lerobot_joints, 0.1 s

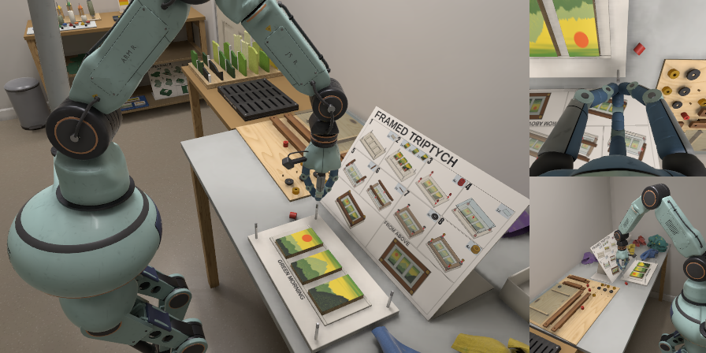R joints 22 30 104 4 40 -83, 444 -184 903, 0 0 -100, 52 85 -1, 0, tips 0 -7 147, 8 5 147, -7 4 147. Torso joints 275. Base. Camera 22 -776 1478, 34 73 -59, 91 -42 -1
{"j1.pos": 21.6, "j2.pos": 29.6, "j3.pos": 103.6, "j4.pos": 4.0, "j5.pos": 39.6, "j6.pos": -83.0, "grip.pos": 0, "thumb_x.pos": 0.0, "thumb_y.pos": -7.2, "thumb_z.pos": 147.5, "index_x.pos": 7.8, "index_y.pos": 4.7, "index_z.pos": 147.0, "middle_x.pos": -6.8, "middle_y.pos": 4.4, "middle_z.pos": 147.2, "t1.pos": 275.2, "forward.pos": 0.0, "left.pos": 0.0, "turn_left.pos": 0.0}

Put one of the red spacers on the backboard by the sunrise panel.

{"j1.pos": 21.5, "j2.pos": 29.7, "j3.pos": 103.7, "j4.pos": 3.9, "j5.pos": 39.4, "j6.pos": -82.8, "grip.pos": 0, "thumb_x.pos": 0.0, "thumb_y.pos": -3.2, "thumb_z.pos": 145.5, "index_x.pos": 4.8, "index_y.pos": 2.7, "index_z.pos": 145.0, "middle_x.pos": -3.8, "middle_y.pos": 2.4, "middle_z.pos": 145.2, "t1.pos": 275.2, "forward.pos": 0.0, "left.pos": 0.0, "turn_left.pos": 0.0}
